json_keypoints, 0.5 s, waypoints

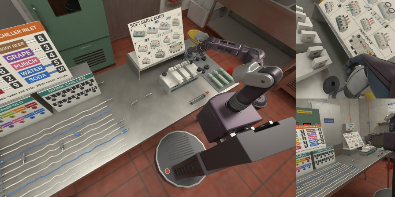R 593 -137 930, 0 -1 -100, 78 63 -1, 57, tips 19 -3 104, 20 66 106, 5 66 105, -9 34 55, -18 33 50. Base. Camera -108 435 1703, 48 -18 -86, -29 -96 4
{"arm": {"points": [593.4, -136.0, 1050.1, 563.1, -160.9, 930.4, 622.6, -112.6, 929.9], "thumb": [19.3, -3.4, 103.9], "index": [20.2, 65.8, 105.6], "middle": [5.0, 65.8, 105.3], "ring": [-8.5, 33.9, 55.3], "little": [-17.7, 32.9, 49.6]}, "base": [0.0, 0.0, 0.000]}

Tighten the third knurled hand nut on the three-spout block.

{"arm": {"points": [564.2, -138.9, 1045.8, 546.0, -153.5, 925.7, 582.8, -123.9, 925.8], "thumb": [23.6, 26.1, 101.2], "index": [20.2, 65.8, 105.7], "middle": [4.9, 65.7, 105.3], "ring": [-8.6, 33.8, 55.2], "little": [-18.3, 33.0, 48.9]}, "base": [0.3, 0.1, 0.001]}
